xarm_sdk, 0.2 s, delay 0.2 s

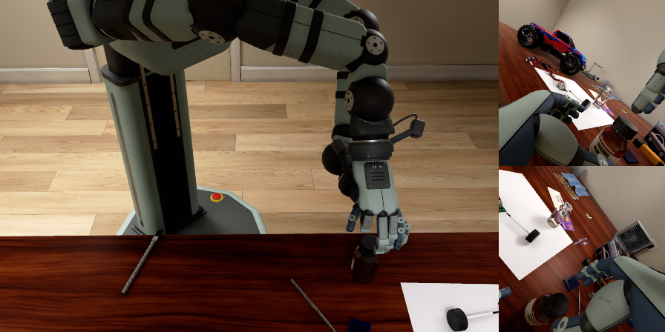R 646 -93 120, 1 0 -100, 74 -67 0, 59, tips 13 4 105, 20 75 105, 5 76 105, -8 34 56. L 625 -41 54, 43 -90 -10, -90 -43 0, 71, tips 13 2 105, 18 -81 105, 3 -81 105, -10 -82 102. Camera 844 -570 659, -54 54 -65, 71 70 -1
right.set_servo_cartesian([646.0, -93.0, 119.8, 179.8, -0.3, 47.7])
right.set_gripper_position(625)
right.move_thumb(12.7, 3.6, 104.9)
right.move_index(19.7, 75.1, 105.5)
right.move_middle(5.4, 75.7, 105.3)
right.move_ring(-8.3, 33.7, 56.0)
left.set_servo_cartesian([625.3, -41.1, 54.0, -177.5, -84.4, -67.1])
left.set_gripper_position(745)
left.move_thumb(12.9, 2.2, 104.5)
left.move_index(17.6, -80.8, 105.5)
left.move_middle(3.4, -81.4, 105.2)
left.move_ring(-10.5, -81.9, 102.1)

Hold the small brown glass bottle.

right.set_servo_cartesian([645.3, -94.5, 122.6, 179.9, -0.1, 37.3])
right.set_gripper_position(627)
right.move_thumb(12.8, 3.1, 105.0)
right.move_index(19.7, 74.4, 105.4)
right.move_middle(5.4, 75.9, 105.3)
right.move_ring(-8.5, 33.7, 55.4)
left.set_servo_cartesian([652.7, -101.6, 44.2, -177.6, -84.4, -67.0])
left.set_gripper_position(586)
left.move_thumb(12.9, -5.9, 104.5)
left.move_index(17.6, -74.0, 105.4)
left.move_middle(3.5, -73.2, 105.2)
left.move_ring(-10.4, -73.7, 102.1)
